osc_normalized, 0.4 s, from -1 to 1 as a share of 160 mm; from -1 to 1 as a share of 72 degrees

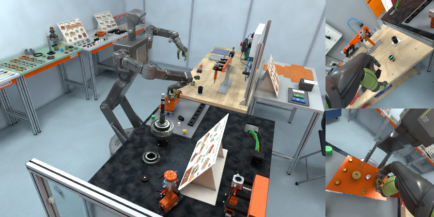R 431 -144 952, -1 -2 -100, -99 15 0, 16, tips 14 31 124, 23 61 125, 6 63 125, -10 40 59, -21 40 53. L 317 397 1066, 0 0 -100, -99 17 0, 34, tips 15 -13 124, 15 -80 125, 6 -43 74, -10 -40 66, -21 -39 60. Base. Camera 940 -1587 1834, -31 78 -54, 92 39 3

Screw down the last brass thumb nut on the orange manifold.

[-0.003, -0.003, -0.006, 0.003, -0.004, -0.619, 0.98, 0.004, 0.020, -0.006, -0.001, -0.012, 0.000, 0.000, -0.012, 0.000, 0.002, 0.005, -0.009, -0.005, 0.012, -0.013, -0.002, 0.000, 0.001, 0.000, 0.000, 0.000, 0.30, 0.000, 0.000, 0.000, 0.000, 0.000, 0.000, 0.000, 0.000, 0.000, 0.000, 0.000, 0.000, 0.000, 0.000, 0.000, 0.000, 0.000, 0.000]
